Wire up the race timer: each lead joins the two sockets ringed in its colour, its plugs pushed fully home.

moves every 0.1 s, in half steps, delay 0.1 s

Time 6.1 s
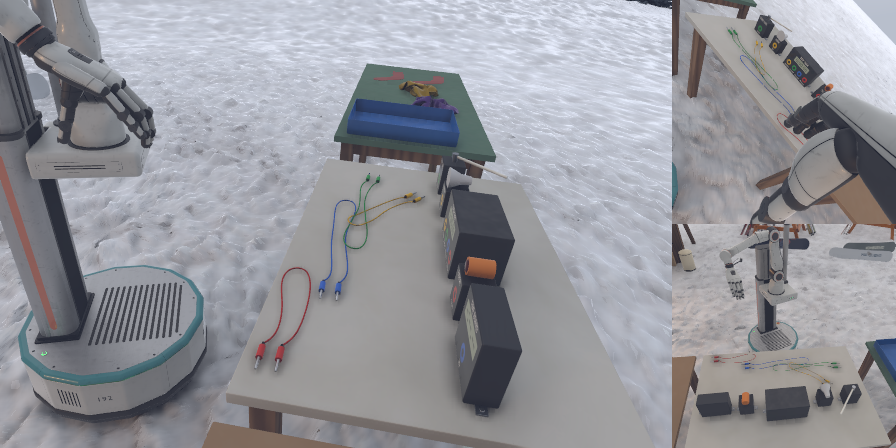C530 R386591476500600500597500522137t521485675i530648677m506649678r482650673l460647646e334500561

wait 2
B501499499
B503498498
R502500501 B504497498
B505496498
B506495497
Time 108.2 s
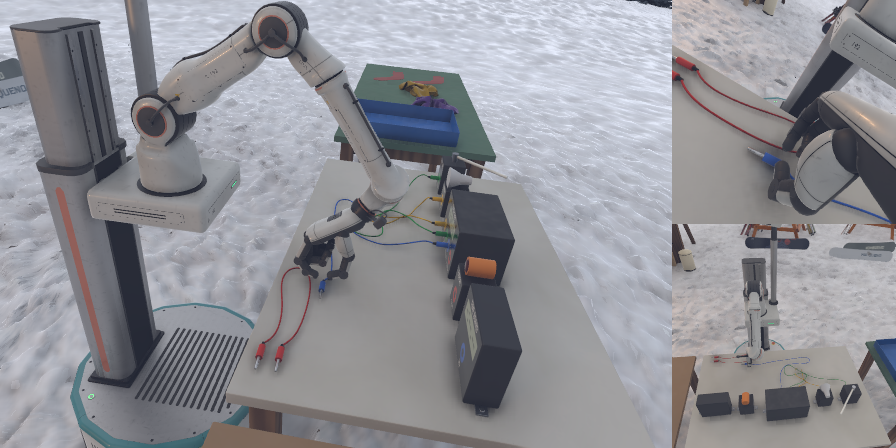C530 R506676471498599483401500511006t524547654i525587656m509561605r486557593l470556584e474534496

R503516499498498499500t500499500i500499500
R502508501t501502499i501496499m500500498r500501498l501500499
Rt500501500i500499500m500501501r501500500l501500500
R502502501t500503499i500497499m500500499r500500499l501500499
R503502499t500500501i500501501m500500502r500500501l500500501
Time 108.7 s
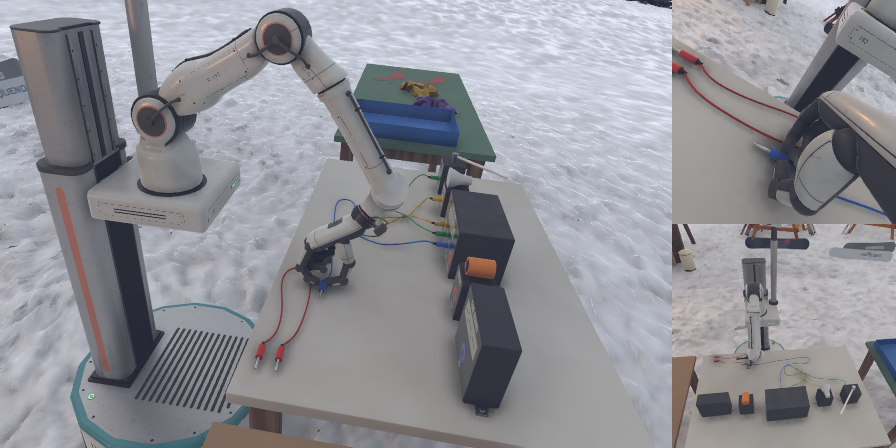C530 R507679470499598483400500510005t525547654i525585656m509562604r486557593l470556584e476537495

R503502499t500500501
R501504498r500500501
R500506500
R500506500
R497506501
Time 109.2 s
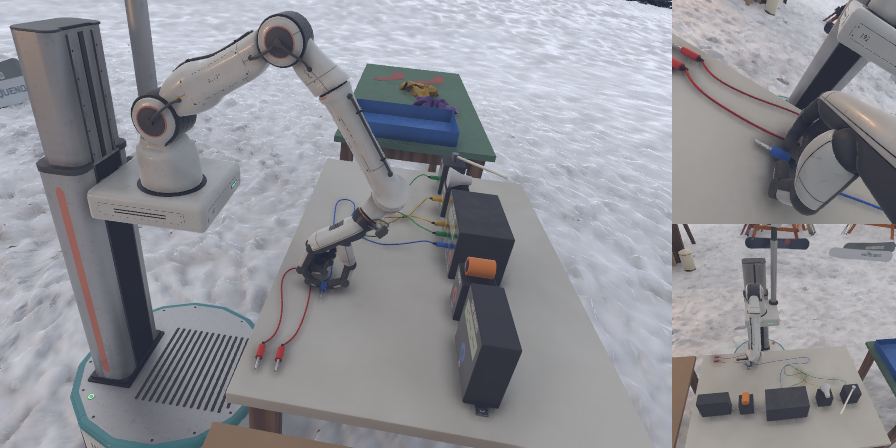C530 R508681470499598483400500510005t524548655i526586657m509561605r486557594l470556585e477539495

hold
hold
hold
Rt500503500i500497500
R498502499t500505500i500495500
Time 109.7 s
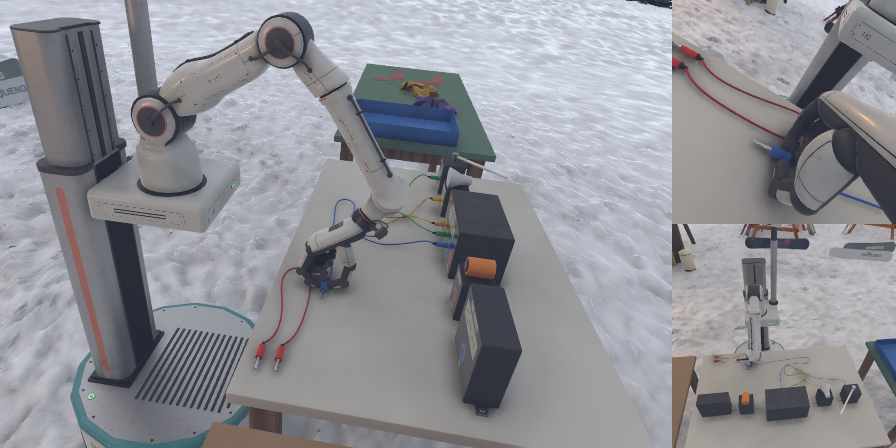C530 R508681470499598483400501510005t524548655i526585657m509561605r486557594l470556585e477539495

Ri500495500
Rt500499500i500499500
R498504499t501503498i501496498m500500498r500500498l500500498
Rt501508496i502492495m500499495r500500496l501500496
R500502500t501511496i502490495r500500496
Rt501511496i501490495m500500495r500500496l501501496
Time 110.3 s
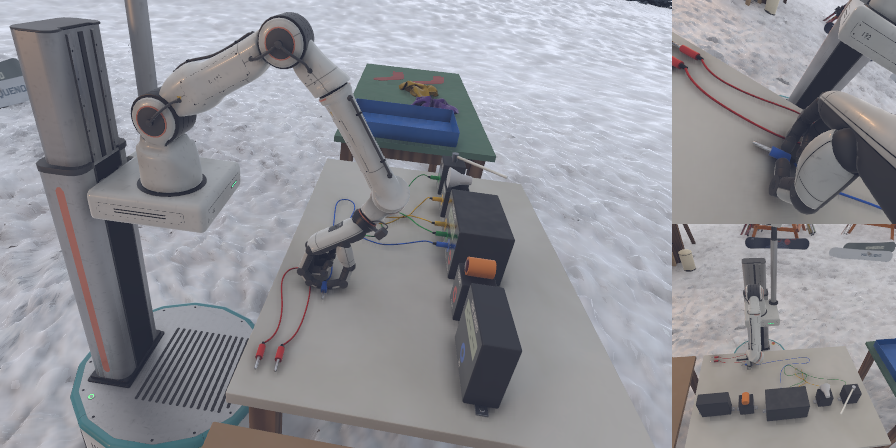C530 R508682470499598483400500510000t525551654i526582656m509561603r486557592l470556583e478539495

Rm500500495r500500496l501501496
Rr500501496
Rm500500496r500501496l500501497
R497498501m500500496r500501496l500501497
R498486499
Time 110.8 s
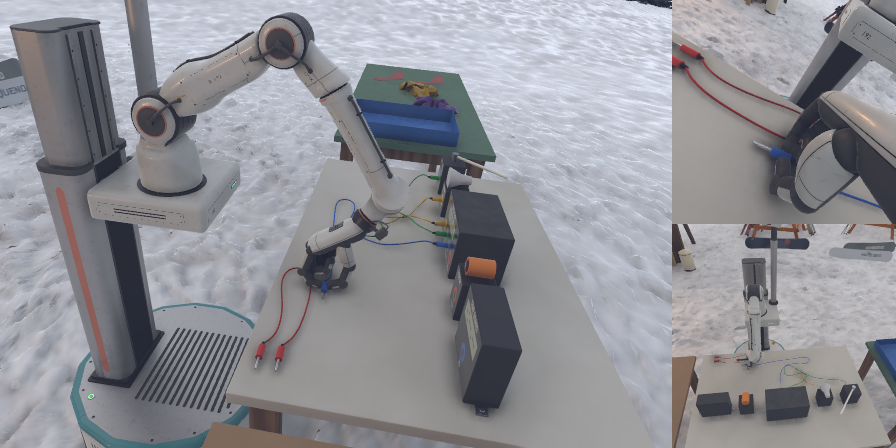C530 R508682470499598483400501510000t525552653i526581655m509561596r486557585l470557577e478539495

R499468497m500501496r499501497l500501497
R502446492
R509430484500496500500i502489495m500502498r499502498l500501498
R519424467500482500500m500502498r500502498
R528428451500466500500
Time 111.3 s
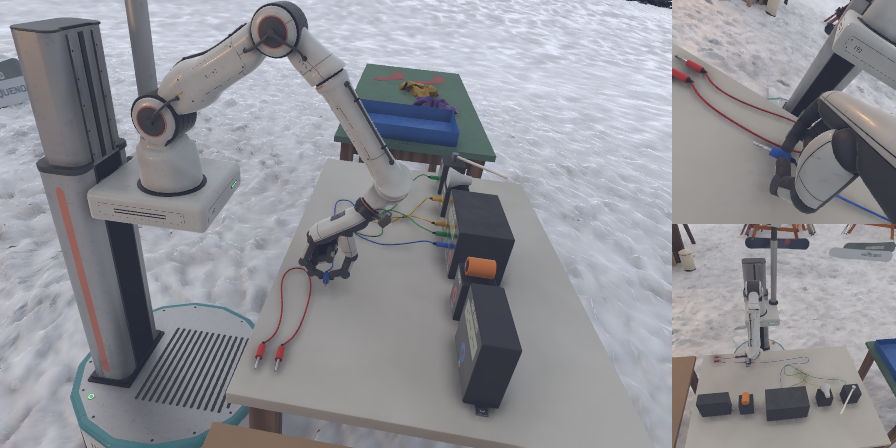C530 R510669468500599483400501507000t524552654i526581656m509563590r486559581l469559573e471531495

R534444441499456497500r500502499
R539462432498450496500
R539480428499448497500
R542490427499446497500
R543498425498446496500
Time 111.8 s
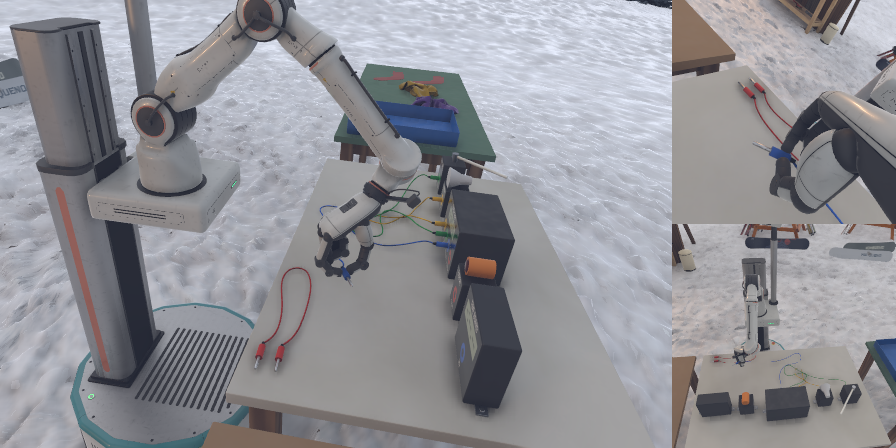C530 R519658453508599486405504468000t524552654i526581656m509564589r486561580l469559573e467527494

R544504424498446496500
R546508425500446496500
R546510427500446496500
R547514430500446496500
R548518433500446496500
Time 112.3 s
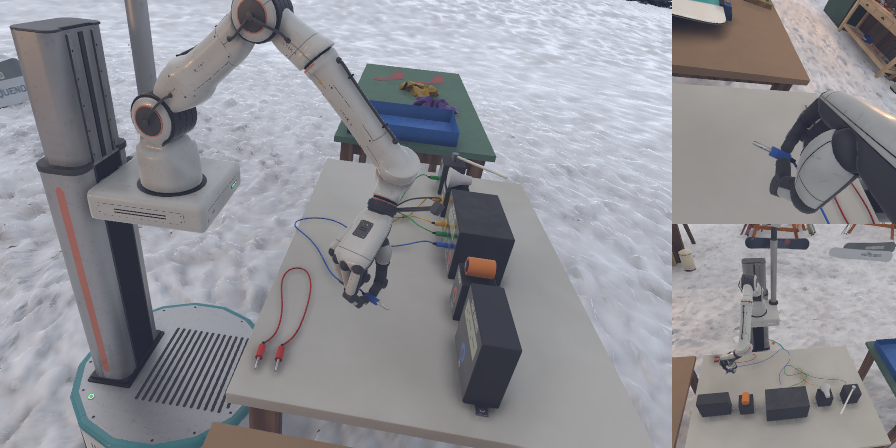C530 R533660433516599494433507426000t524552654i526581656m509564589r486561580l469559573e466527489

R548522437500448496500
R549524443500452496500
R552528449500460496500
R552534458499470497500
R545534473499484497500
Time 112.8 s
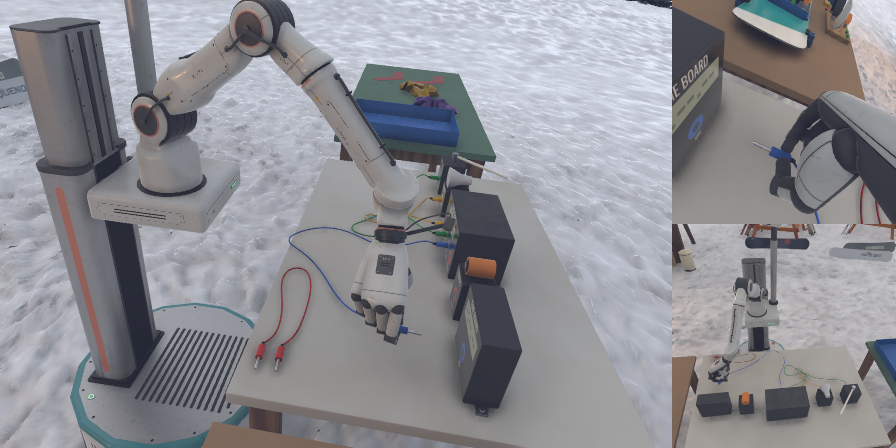C530 R547666417518598505473510404000t524552654i526581656m509564589r486561580l469559573e468533480

R536530486499494497500
R520518493
hold
hold
hold
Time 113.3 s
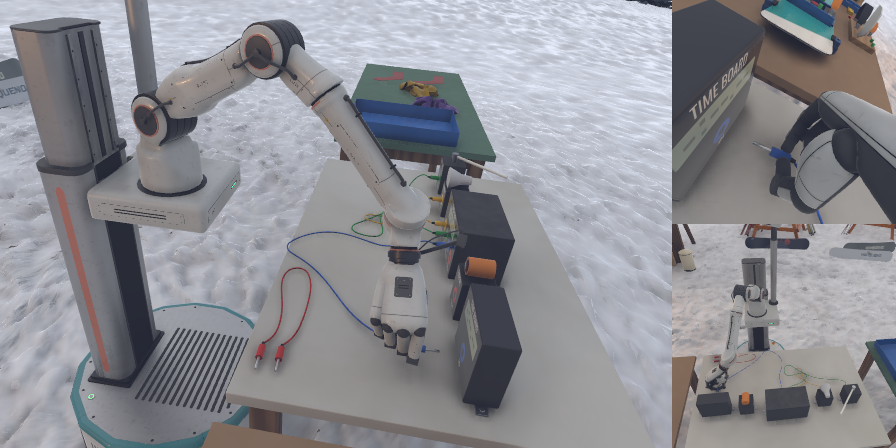C530 R555673413518598507481510402000t524552654i526581656m509564589r486561580l469559573e472541476

hold
hold
R499498502
R498498503
hold
hold
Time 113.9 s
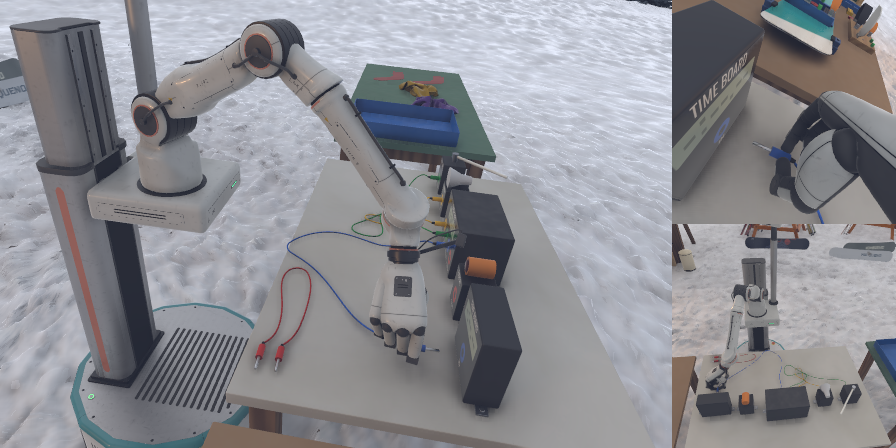C530 R555673413519598506481510402000t524552654i526581656m509564589r486561580l469559573e472540476

hold
R511496502
R524494502500502500500
R531496499
R530498496
R526498494
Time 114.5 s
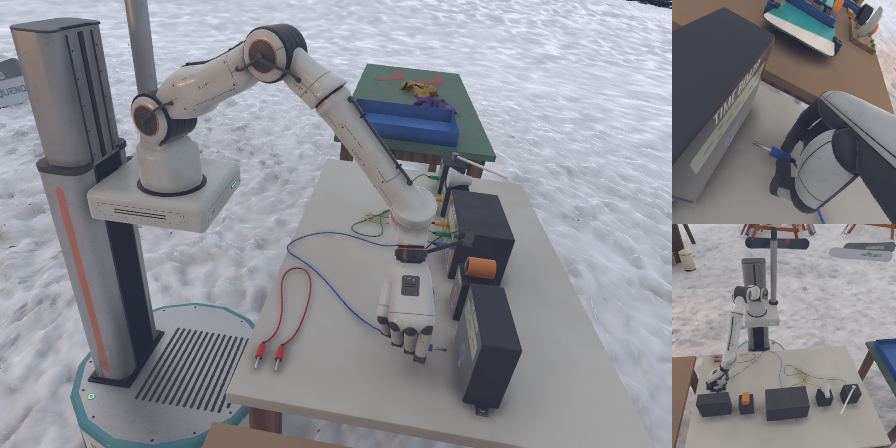C530 R559672414519598506480510403000t524552654i526581656m509564589r486561580l469559573e474543477

R524496495
R520496498
R517498498
R513498498
R510498499
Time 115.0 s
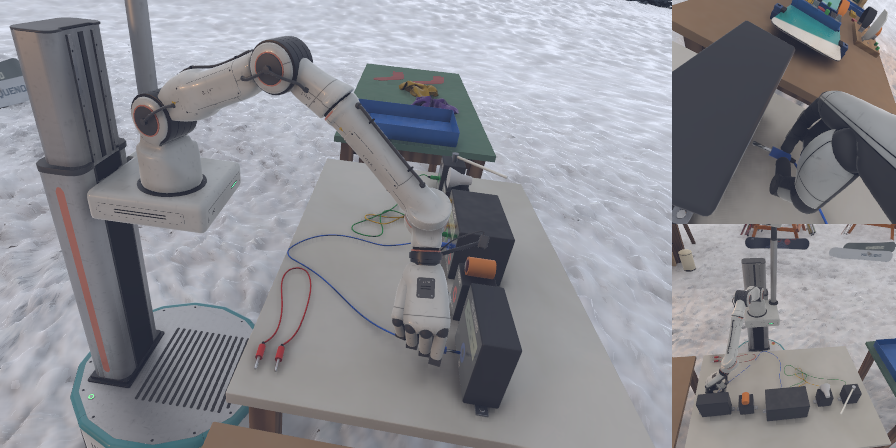C530 R566672412518598506480510403000t524552654i526581656m509564589r486561580l469559573e477548476

R507498500
R504496500
R503496499
R503498499
hold
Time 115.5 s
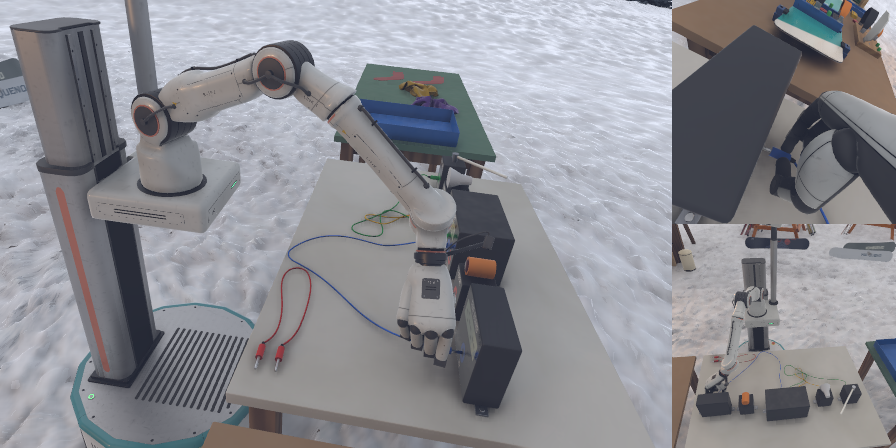C530 R568672412519598506480510403000t524552654i526581656m509564589r486561580l469559573e478550476

hold
hold
R502498501t503518491i504483490m500500501
R510498499t505528484i506474483r500500501
R515498497t504529483i504473482r499500500
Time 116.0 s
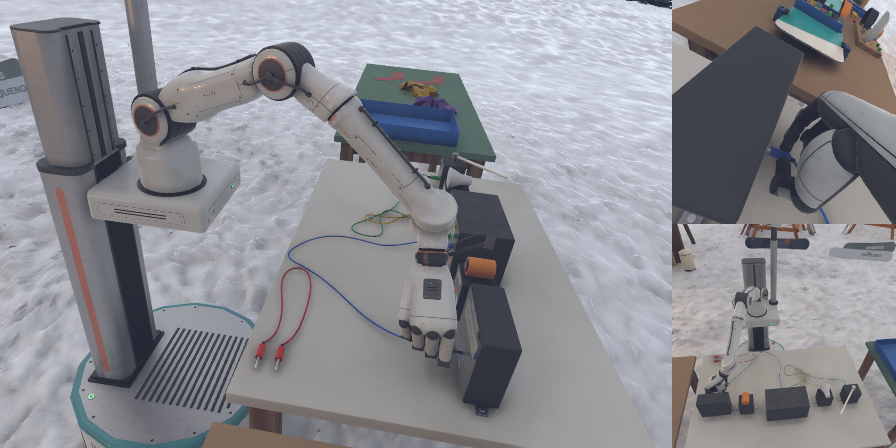C530 R569672412518598506479510403000t524553653i530580655m509564590r486561580l469559573e479551476

R523496497t505529483i502473482
R524496498i505472482m500500499
R527496497r500501499
R532494497t509528484
R533494498499498497500
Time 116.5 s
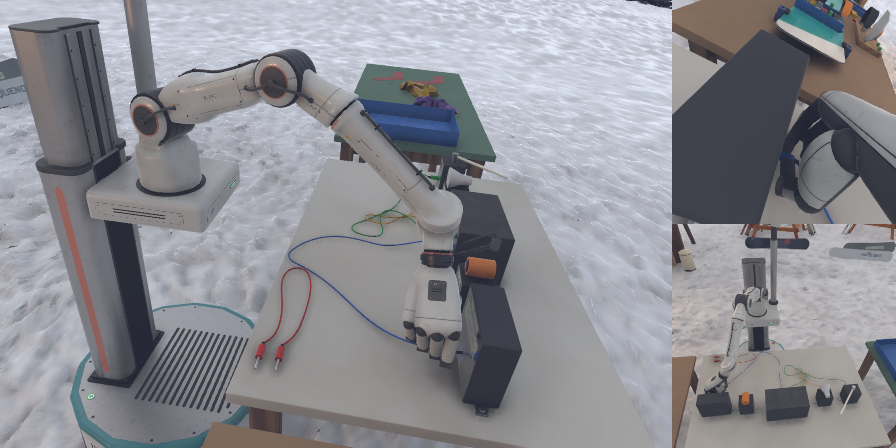C530 R571672411519598506478510403000t517554652i526581656m509564589r485561580l469559573e480554476

R532492497
R531492499
R528490500498498499500
R527490502499498497500
R518492501499498497500
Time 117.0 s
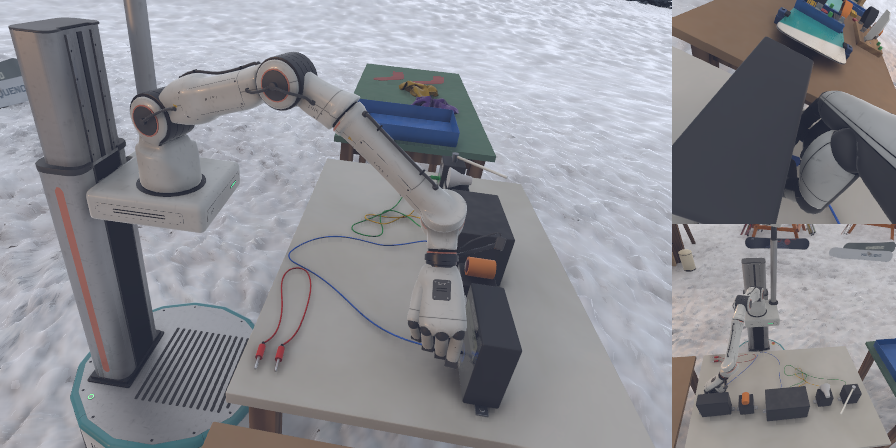C530 R575671411521598506478510403000t517554653i526581657m509564589r486561580l469559573e480555476

hold
R512494500
hold
hold
hold
R506494501t509521488i505478486
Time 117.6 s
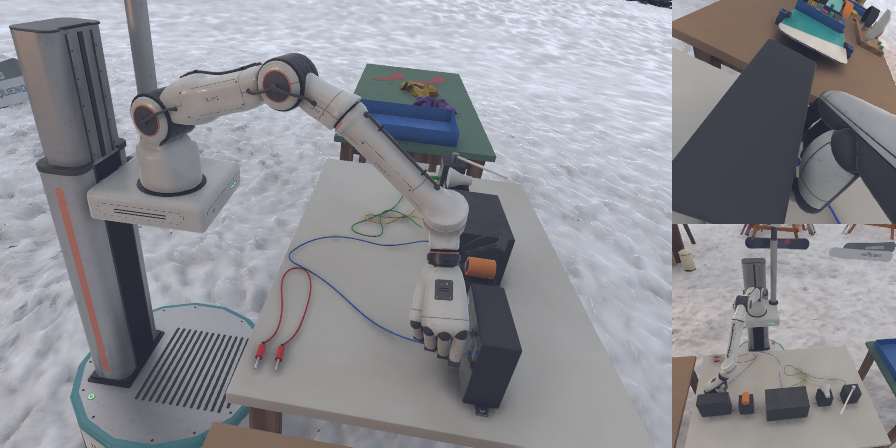C530 R575672411521598506477511403000t517554653i526581657m509564589r486561580l469559573e481556476

R503494502t503508497i501492496
R499494502t500499500i500500501
R496494502t500499500i500501500
R496496502t500498500i500501500
R495498501t500498500i500502499
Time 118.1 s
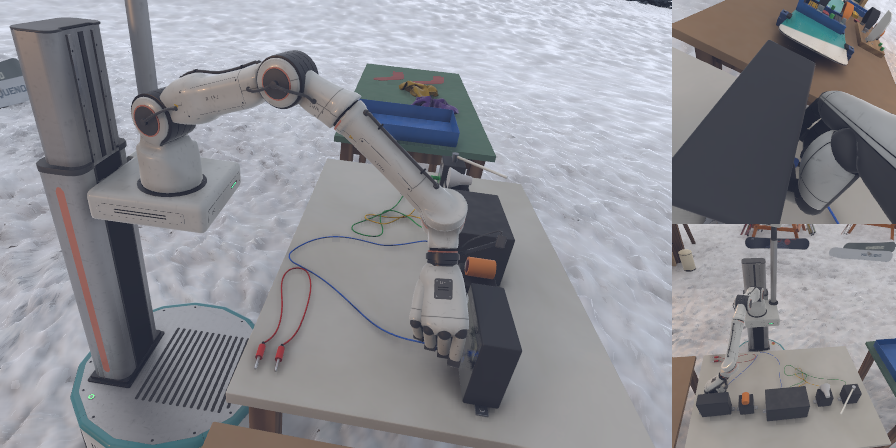C530 R575671411521598506478510403000t517552653i525583658m509564589r486561580l469559573e480554476

R489498503t501495500i499504499m500499503r500499502l500499502
R482498503t505495501i500504499m500499508r500500505l500500504
R477500503t506497501m500497510r500497508l500498504
R477502503t505499501m499499510r500499504l501497508
R477500503t503500500i500499500m499500508r500496506
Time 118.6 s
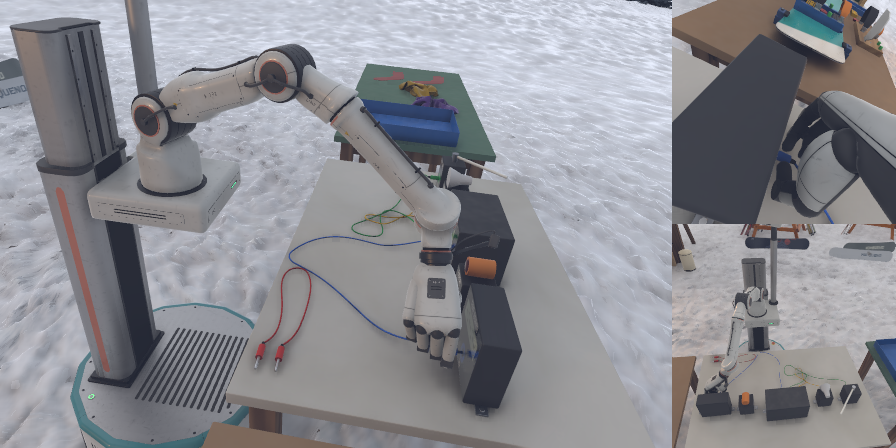C530 R571671412521598506479510403006t522547654i525587656m509561598r486559586l469558577e479551476

R477500503m500500503r500497505l501499505
R482500503t501500500m500500503r500498505
R486500504r500500503l501500502
R492500502m500501502r500501502
R496498500
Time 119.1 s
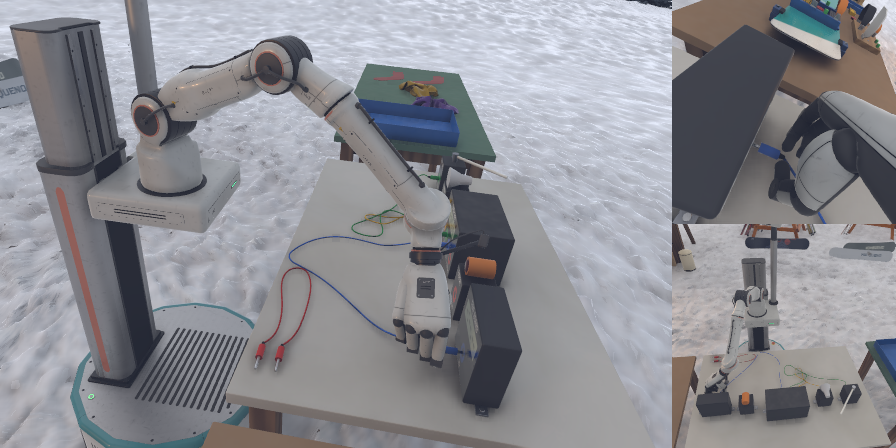C530 R567672412521598506479510403006t524547654i525587656m509561604r486556593l470555584e477548476

hold
Rm500500501
Rt501503500i500497500
R499500502t500505500i500495500
R501502503
Rt500503500i501495500
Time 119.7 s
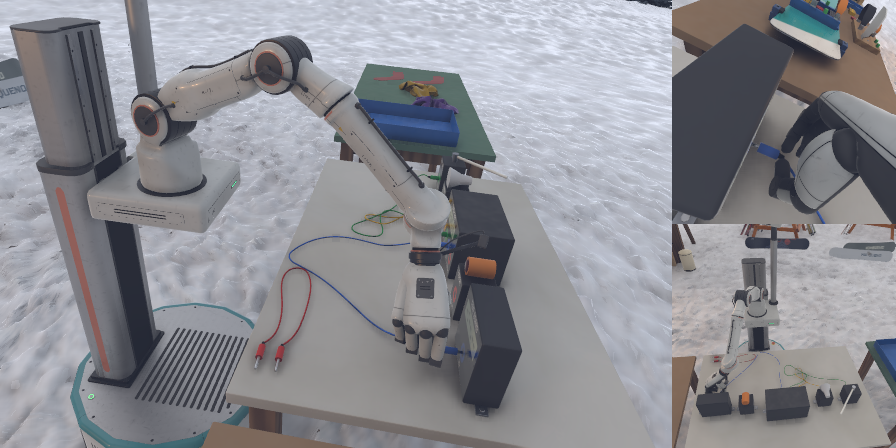C530 R566672412521598506478510403001t524550654i525583657m509561605r486557593l470555584e477548476

R500500500t500503500i500495500
Ri500495500
R500498500t500503500i500495500
Rt500504500i500500499
Ri500500499
Rt501500499i500498499
Rt503511494i503486493m500500497r500501498l500500498
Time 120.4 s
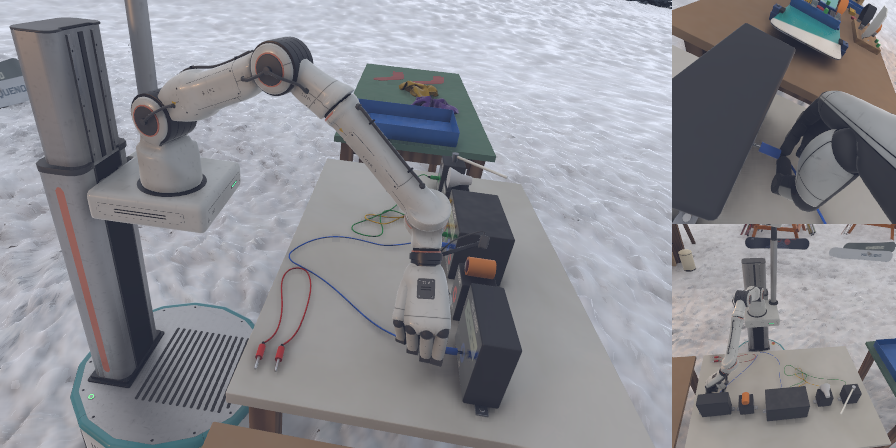C530 R567672412521598506478510403000t523554655i526579657m509562606r486557593l470555584e477548476

Rt504522487i505476486m500499495r500500496l501500496
Rt506530481i507471479r500500496l501501496
Ri506472480m500500495r500500496l501501496
R502498501m500500495r500500496l501501496
R510498499r500501496
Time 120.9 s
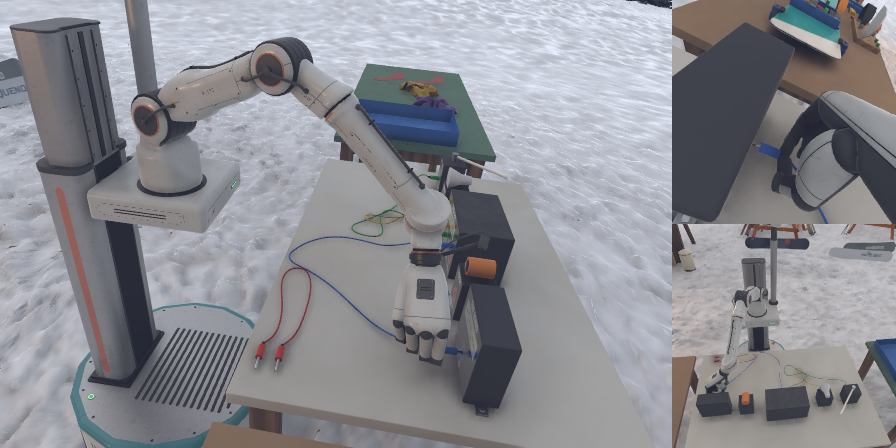C530 R567673412521598506478510403000t524556653i527575656m509561600r486557589l470556580e477548476

R519498499m500500496r500501496l500501497
R527496497m500500496r500501496l500501497
R534494497
R536494498499498497500t508528483m500501496r499501497l500501497
R539494497497496494500
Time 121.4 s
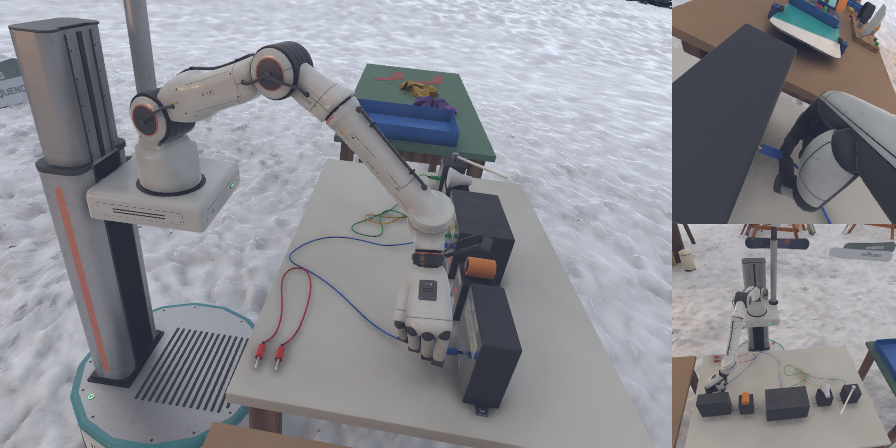C530 R567673412521598506477511403000t521556653i526576656m509561593r486558583l470558575e478551476

R539492497497494489500m500501497r499502498l500501498
R539488500496492486500m500502498l500501499
R538486501496492484500
R538484501496492486500r500502499
R520490502498494492500
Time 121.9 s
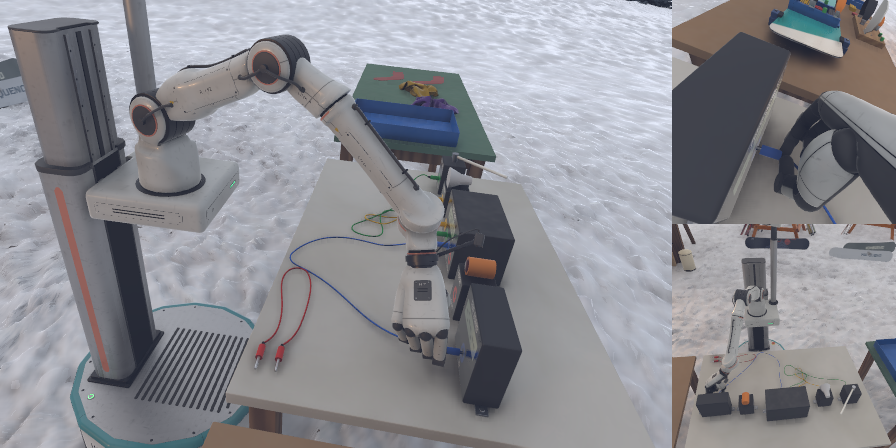C530 R570672412532595504478511403000t521557653i526576657m509564589r485560580l469559572e477547476

R522486501499496495500
hold
hold
Rt507526485i506472481
R514486504t507522488i505476484m500500499r500501499l500500499
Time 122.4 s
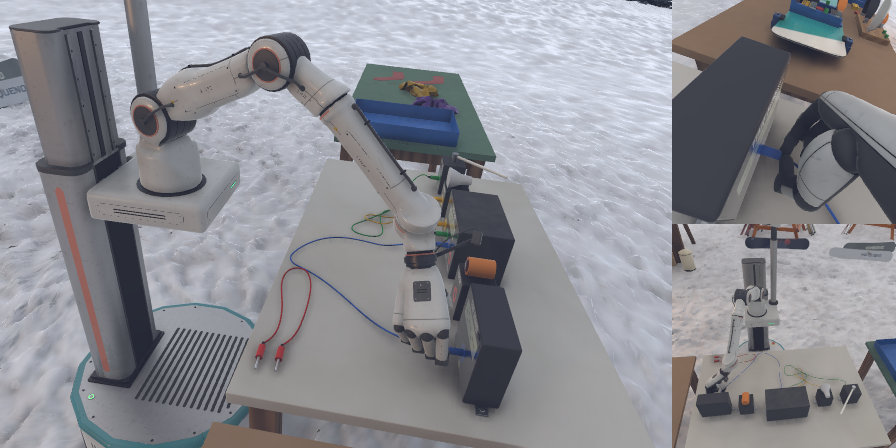C530 R571672412535594503479512403000t521557653i526576657m509564589r486561580l469560572e476546476

R505488503498494496500t506519491i504479487r500501498
R498490503499496495500t506515493i504482489m500501498
R493492505499496495500t505512495i503486492m500500499
Rt504511495r499500500
Rt503510496i502487493m500500501l501500501
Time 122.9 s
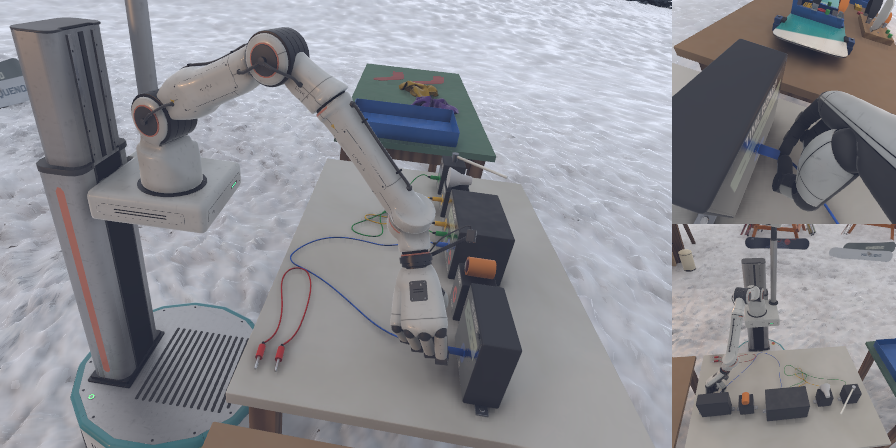C530 R570672412538593503481512403000t524556654i529578659m510564587r486562578l468560571e475544476

Rt501509496i499487492
Ri498488492
Rt501508496i500488493
hold
R496494502i502489494
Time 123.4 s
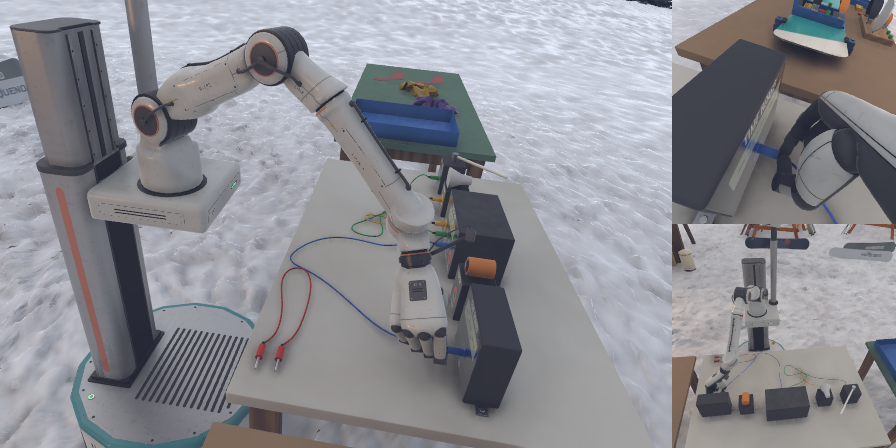C530 R570671412538593504481511402000t524556654i526577658m509565588r485562579l468560572e474544476

R495496501499498497500t502508496m500499501
hold
hold
Rt501508496i502490494
R497496501t501505497i502493495m500500502r500499502l501499502
R496496502t500498499i500501497m499500506r500500505l501498505
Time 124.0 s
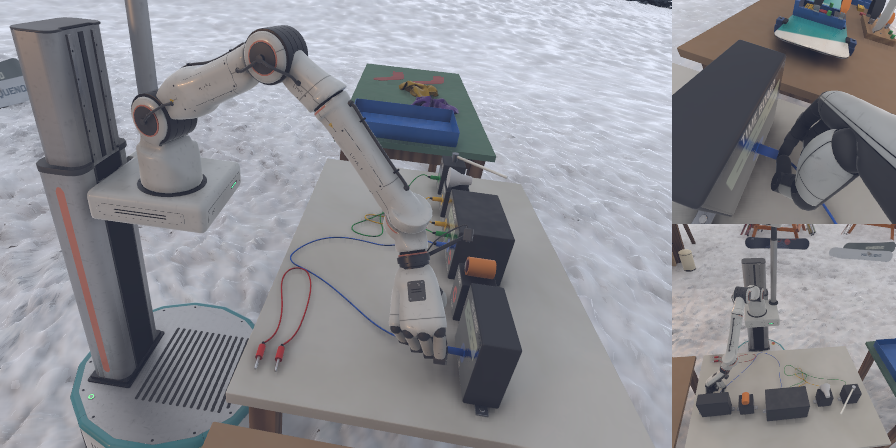C530 R570671412539592504482511402000t524556655i526577658m510564589r485562579l468560572e474543476

Rt500491500i499509498m499500509r501494509l501498507
Rt500490500i499511499m500499509r500498507l501498507
Rt500491500i499510500
Rt500496500i499504501m500501504r500500503
Rt500499500m500500503r500500503l500500502
